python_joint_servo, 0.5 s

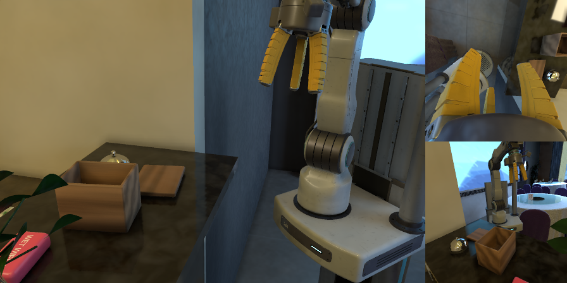R joints -24 -11 83 93 134, 306 114 263, 23 11 -97, 92 -35 18, 74. Torso joints 509. Camera 756 613 427, -46 -80 -38, -87 50 0
arm.servo_j([-0.427, -0.191, 1.444, 1.630, 2.340])
arm.gripper.move(0.074)
torso.move(0.509)

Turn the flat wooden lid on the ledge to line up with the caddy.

arm.servo_j([-0.020, 0.003, 1.347, 1.641, 1.701])
arm.gripper.move(0.073)
